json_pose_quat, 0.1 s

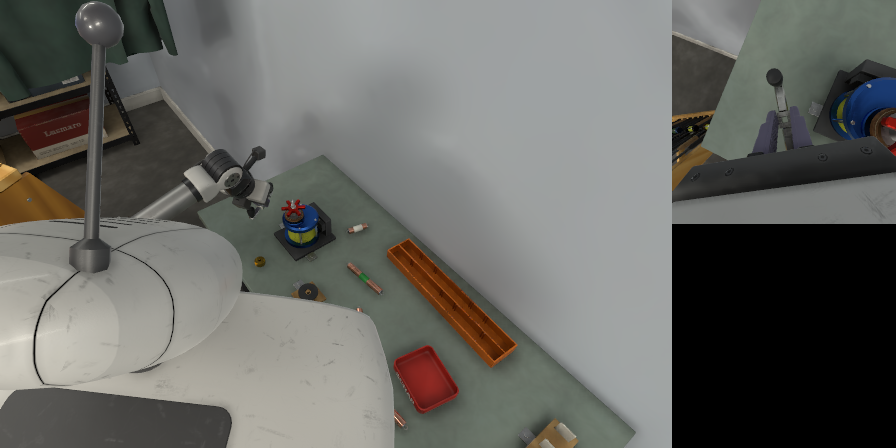R 756 99 83, 48 -12 -87, -23 -97 1, 18. Camera 28 -186 826, 67 8 -74, 11 -99 -1
{"arm": {"position": [0.756, 0.099, 0.083], "rotation": [0.033, 0.961, -0.109, 0.254], "gripper": 0.018}}

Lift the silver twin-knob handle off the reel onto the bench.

{"arm": {"position": [0.766, 0.117, 0.043], "rotation": [0.060, 0.937, -0.209, 0.275], "gripper": 0.000}}
